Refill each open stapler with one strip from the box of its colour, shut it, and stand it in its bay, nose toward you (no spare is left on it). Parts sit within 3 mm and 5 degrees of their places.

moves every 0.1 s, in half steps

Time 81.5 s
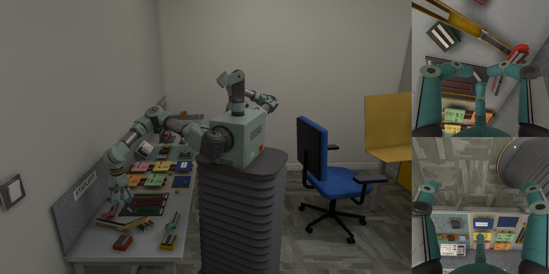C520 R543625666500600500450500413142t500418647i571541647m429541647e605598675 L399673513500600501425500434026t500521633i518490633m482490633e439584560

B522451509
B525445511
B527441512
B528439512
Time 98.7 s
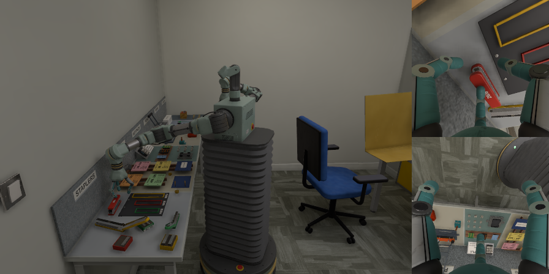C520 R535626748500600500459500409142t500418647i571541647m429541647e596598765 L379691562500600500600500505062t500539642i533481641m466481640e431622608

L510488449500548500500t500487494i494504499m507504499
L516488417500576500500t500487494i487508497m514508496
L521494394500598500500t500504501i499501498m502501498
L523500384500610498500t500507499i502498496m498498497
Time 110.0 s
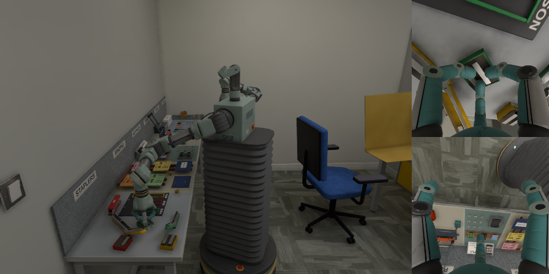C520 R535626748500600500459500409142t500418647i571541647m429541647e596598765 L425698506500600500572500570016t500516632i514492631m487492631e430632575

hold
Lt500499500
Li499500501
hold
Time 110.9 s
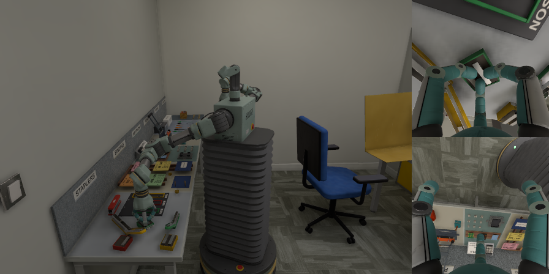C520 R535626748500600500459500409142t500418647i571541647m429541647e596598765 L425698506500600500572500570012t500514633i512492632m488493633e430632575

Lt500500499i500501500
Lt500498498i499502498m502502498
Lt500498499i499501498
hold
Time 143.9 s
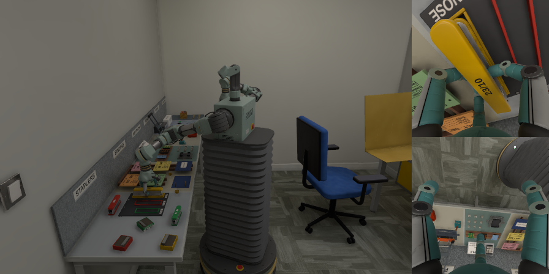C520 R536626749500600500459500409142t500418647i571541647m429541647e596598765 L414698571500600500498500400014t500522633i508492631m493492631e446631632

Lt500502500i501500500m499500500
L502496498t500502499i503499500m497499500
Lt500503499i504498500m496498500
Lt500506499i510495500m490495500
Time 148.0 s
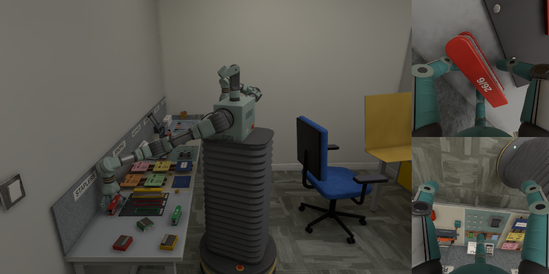C520 R535626748500600500459500409142t500418647i571541647m429541647e596598765 L373701544500600500600500501059t500537639i532481639m467481639e431635583

Lt500488493i490506493m511506493
hold
Li491505497m509505497
Li490506499m510506499
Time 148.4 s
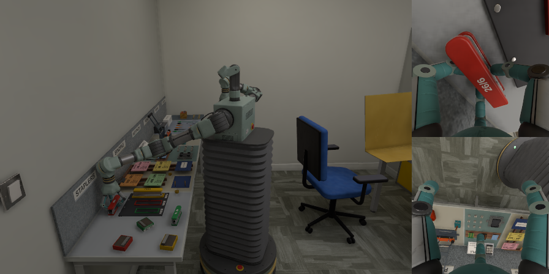C520 R535626748500600500459500409142t500418647i571541647m429541647e596598765 L373701544500600500600500501036t500526633i522487633m478487633e431635583

Lt500498500i490506500m510506500
Lt500498500i496502500m504503500
Lt500497500i496502500m504502500
Lt500497500
Lt500497499i497502498m503502498
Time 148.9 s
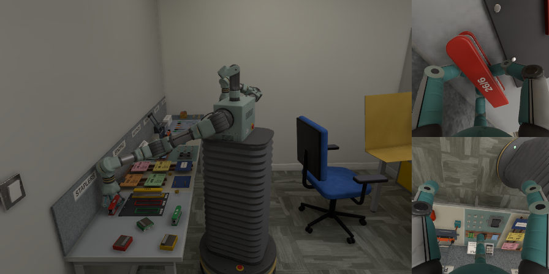C520 R535626748500600500459500409142t500418647i571541647m429541647e596598765 L373701544500600500600500501021t500523633i514492633m487492633e431635583

Lt500496497i495503496m505503496
Lt500495497i494504495m506504495
hold
Lt500494498i495504497m505504497
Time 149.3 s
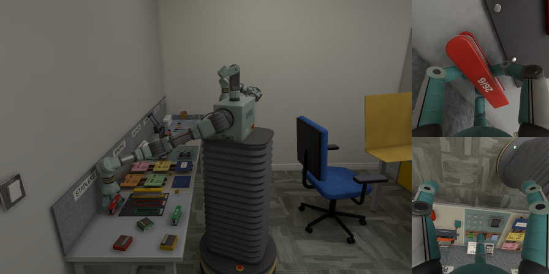C520 R535626748500600500459500409142t500418647i571541647m429541647e596598765 L373701544500600500600500501016t500522632i511493631m489493631e431635583

hold
hold
Lt500494497
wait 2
L512482501502508500500
L524468503502522500500
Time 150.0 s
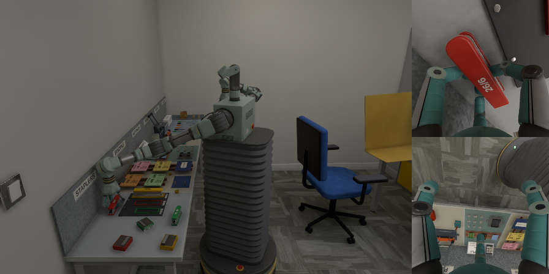C520 R535626748500600500459500409142t500418647i571541647m429541647e596598765 L373701544500600500600500500015t500522633i510492631m490492631e431635584

L545466508500544502500
L565472512500564500500
L579480516500578500500i498505498m503505498
L585484517500584500500
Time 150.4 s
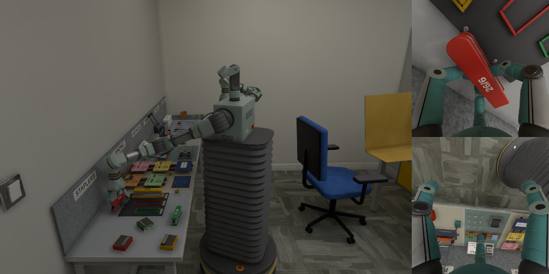C520 R535626748500600500459500409142t500418647i571541647m429541647e596598765 L382696546499600500595501469015t500522633i510493631m490493631e432636595

L585486517500586500500
L585486515498588498500i496503497m504504497
L585486515498588498500
L585486515498588498500
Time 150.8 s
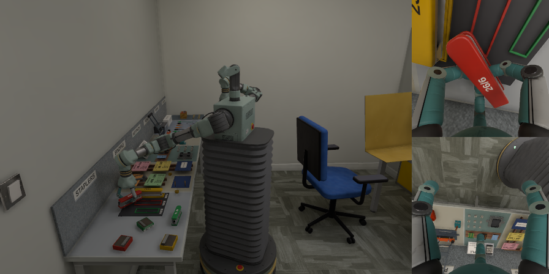C520 R535626748500600500459500409142t500418647i571541647m429541647e596598765 L396694549499600500569501428015t500522633i510492631m491493631e435635607

L585488515500586498500
L583488514500586498500
L581490514500586498500e506470545
L577496514500584498500
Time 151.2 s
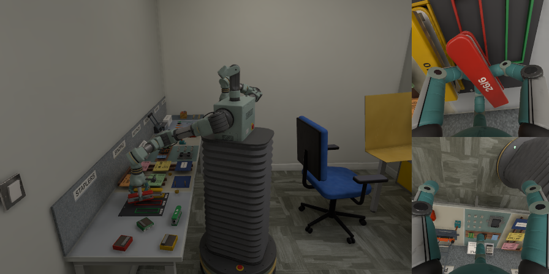C520 R535626748500600500459500409142t500418647i571541647m429541647e596598765 L410693551499600500526500404015t500522633i509493631m491493631e437632616

L559512509500564500500
L540528505500540500500
L520528502
hold
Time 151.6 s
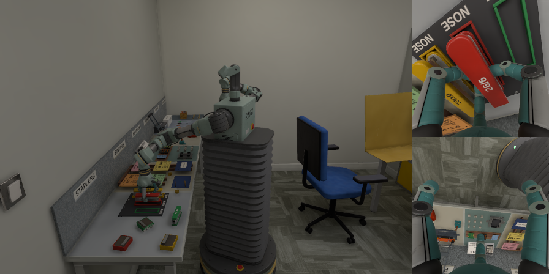C520 R536626748500600500459500409142t500418647i571541647m429541647e596598765 L418696553499600500498500400015t500522633i509493631m491493631e438632619

hold
hold
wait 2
L500502498
L500508498500498500500
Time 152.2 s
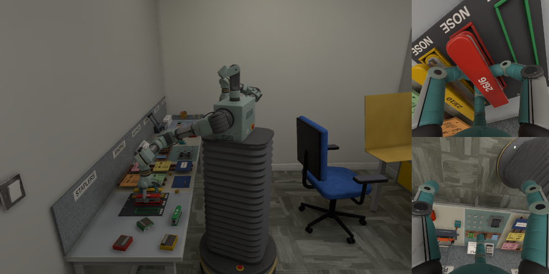C520 R535626748500600500459500409142t500418647i571541647m429541647e596598765 L418697553499600500497500400015t500522633i509493631m491493631e439633619

L500512498
L500512498
L500508498
L502504498m503504497
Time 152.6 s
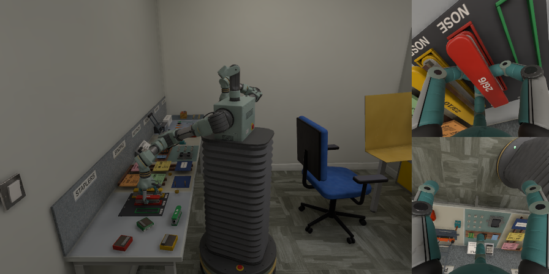C520 R535626748500600500459500409142t500418647i571541647m429541647e596598765 L418699553500600500498500400015t500522633i509493631m491493631e439635619

L502502498t500497499i499502499m501502499
L502500500t500501500i501500500m500500501
Lt500502500i502499500m499499500
Lt500503500i502499500m498499500
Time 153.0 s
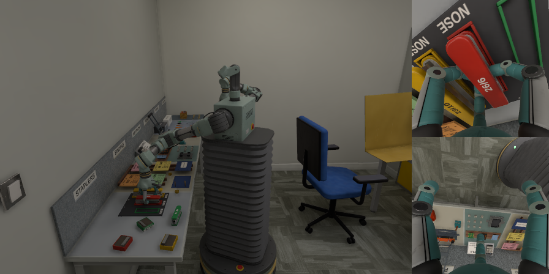C520 R536626748500600500459500409142t500418647i571541647m429541647e596598765 L418699553499600500498500400017t500524633i510492631m490492632e440635619

Lt500504500i503498500m496498500
Lt500507500i510495501m488494500
Lt500510503i515493502m484493501
Lt500505500i513494501
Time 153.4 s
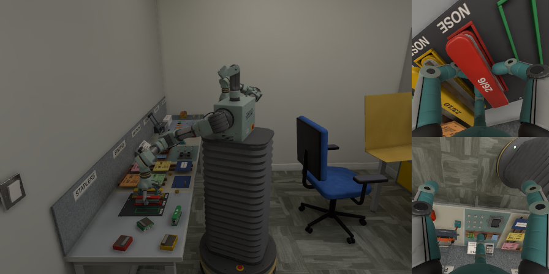C520 R535626748500600500459500409142t500418647i571541647m429541647e596598765 L418700553500600500498500400031t500530633i516489631m483488632e440635619

Li509496501m492497501
L500494498t500499499
L502472498
L505448495500498500500
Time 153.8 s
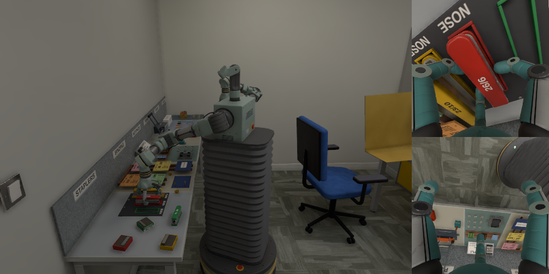C520 R535626748500600500459500409142t500418647i571541647m429541647e596598765 L418699554500600500498500400049t500533633i528484633m472484633e439634619

L518426484500488500500
L536422468500472500500t500502503i503499504m497498504
L561440447502442500500
L582466428502416498500t500502502
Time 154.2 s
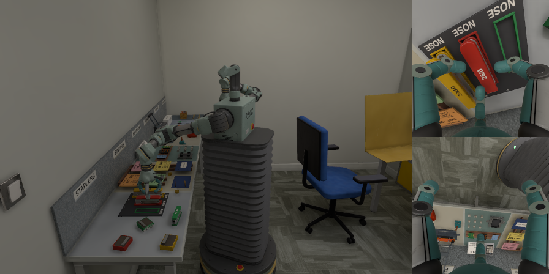C520 R535626749500600500459500409142t500418647i571541647m429541647e596598765 L422687550499600500512500401054t500534636i530482636m470482636e435626618

L595490415502400498500
L604502408500394498500
L607508407500392500500
L607510407500392500500
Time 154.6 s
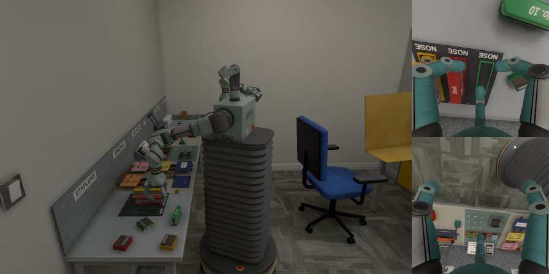C520 R535626748500600500459500409142t500418647i571541647m429541647e596598765 L439686535500600500566500425055t500535636i531482637m469482637e432629604

L606510409500394500500
L600510414500402500500
L581516432500422500500e505530412
L557518451500444500500
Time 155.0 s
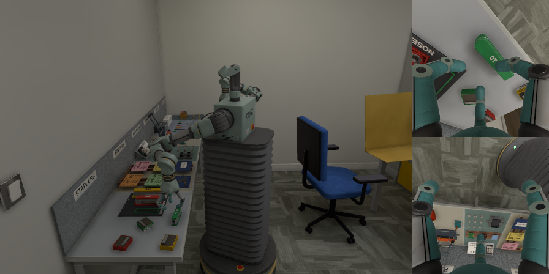C520 R535625748500600500459500409142t500418647i571541647m429541647e596598765 L455688521499600500596501472055t500535636i531482637m469482637e431635586

L532514474500468500500
hold
hold
hold
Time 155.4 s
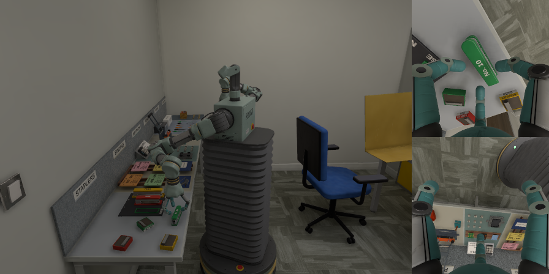C520 R535626748500600500459500409142t500418647i571541647m429541647e596598765 L459690518499600500599501486055t500535636i531482637m469482637e432637581

hold
hold
hold
L500500498
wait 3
L502516498
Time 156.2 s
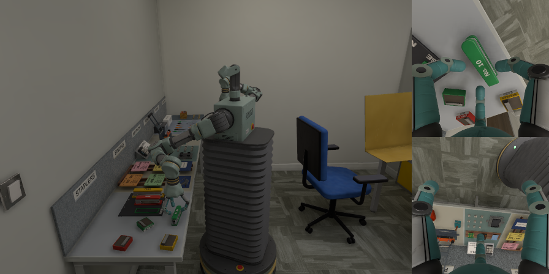C520 R535626748500600500459500409142t500418647i571541647m429541647e596598765 L459691518499600500599501486055t500535636i531482637m469482637e432637581

L502532498
L502548498
L502548500
L502540500
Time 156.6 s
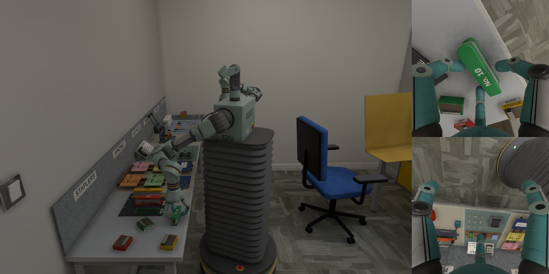C520 R535626748500600500459500409142t500418647i571541647m429541647e596598765 L459698518500600500599500486055t500535636i531482637m469482637e435644582

L502528500
L502514498
L502506498
hold
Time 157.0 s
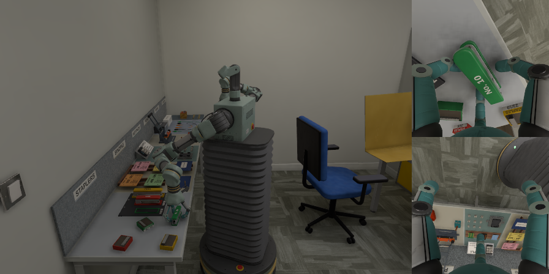C520 R535626748500600500459500409142t500418647i571541647m429541647e596598765 L459701518499600500599501486055t500535636i531482637m469482637e437647583

Lt500496498i496502496m504502496
Lt500486496i490506496m510506496
Lt500488497i490506497m510506497
Lt500493498i492505499m508505499
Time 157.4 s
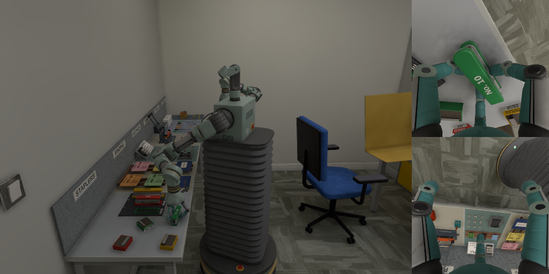C520 R535626748500600500459500409142t500418647i571541647m429541647e596598765 L459701518499600500599501486033t500523633i522488633m478487633e437647583

Li489506499m511507499
Li493504500
Lt500494500m505503500
Lt500496500i497502500m503502500
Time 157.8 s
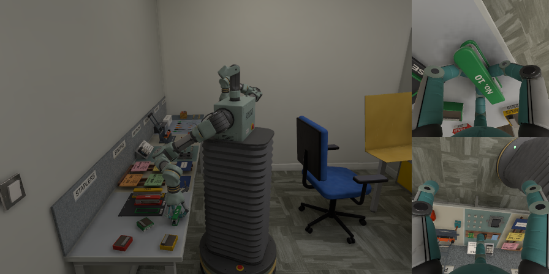C520 R535626748500600500459500409142t500418647i571541647m429541647e596598765 L459701518499600500599501486019t500520633i514492633m487492633e437647583

Lt500501500i499501500m501500500
L500500498t500500498i496502497m504503497
Lt500497497i494504495m506504495
hold
Lt500495498i496503498m505503498
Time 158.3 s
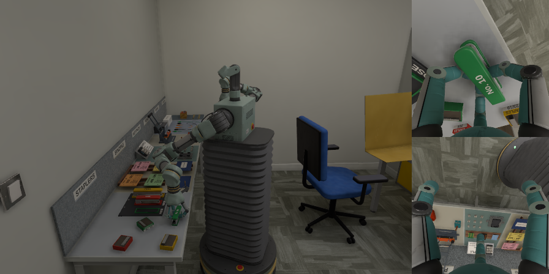C520 R535626748500600500459500409142t500418647i571541647m429541647e596598765 L459701518499600500599501486014t500521632i510494630m490494631e437647583

Lm503503499
hold
Li498503499
Lt500495498
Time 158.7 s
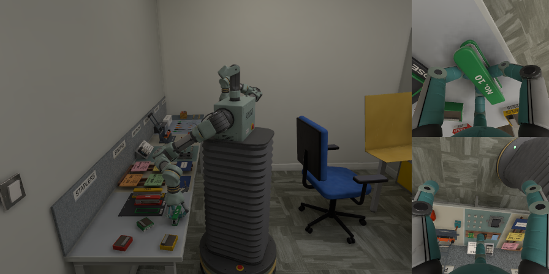C520 R535626748500600500459500409142t500418647i571541647m429541647e596598765 L459701518499600500599501486013t500520632i510493631m491494631e437647583

hold
hold
L494482501500508498500
L485470506500518498500
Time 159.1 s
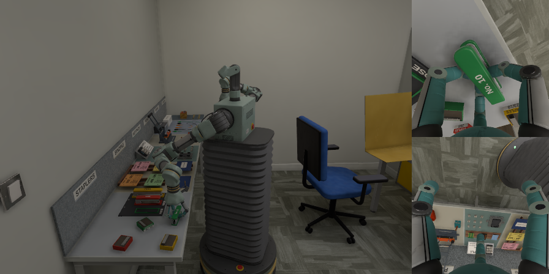C520 R535626748500600500459500409142t500418647i571541647m429541647e596598765 L458700518500600500599500484013t500520632i510493631m491493631e437647584

L464466514500540500500
L449474522500558500500t500495497i498504498m502505498
L434482528500572500500
L430484531500578500500
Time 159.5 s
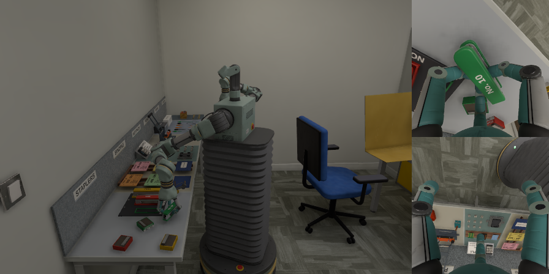C520 R535626748500600500459500409142t500418647i571541647m429541647e596598765 L450696522500600500588500453013t500520632i510494631m491494632e434641588

L428486531500580500500
L428486531500580500500
L428486529500580500500i499504499m502504498
L428486529500578502500
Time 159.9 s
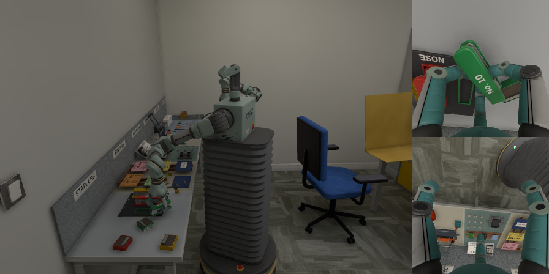C520 R535626748500600500459500409142t500418647i571541647m429541647e596598765 L437694527500600500558500418013t500520632i510494632m491494632e433637596

L428486531502578502500
L428488529500578500500
L430492529500580500500
L438500526500576500500
